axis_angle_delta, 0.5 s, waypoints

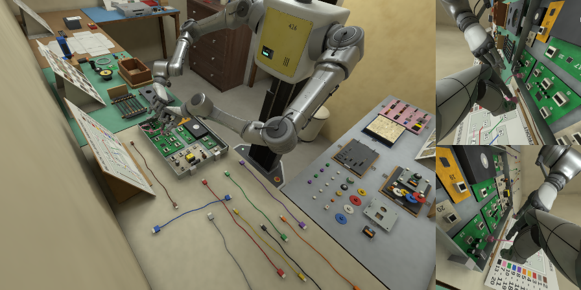R 617 -289 104, 73 3 -68, -1 100 3, 13, tips 15 30 134, 17 72 135, 7 46 80, -11 43 71. L 631 -150 111, 69 0 -72, -3 100 -2, 4, tips 16 -35 135, 18 -61 136, 7 -49 68, -11 -47 60. Base. Camera 896 491 760, -47 -48 -74, -77 63 7

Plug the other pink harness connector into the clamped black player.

right position: 0.8 -4.6 1.1; rotation: -0.40 0.91 -0.12 3.3; gripper: 1.2; thumb: 0.0 0.0 0.0; index: 0.0 0.0 0.0; middle: 0.0 0.0 0.0; ring: 0.0 0.0 0.0
left position: 1.2 -5.1 -3.9; rotation: 0.10 -0.96 0.25 0.1; gripper: 0.0; thumb: 0.8 -3.6 -1.5; index: 0.7 3.4 -1.8; middle: 0.0 0.0 0.0; ring: 0.0 0.0 0.0
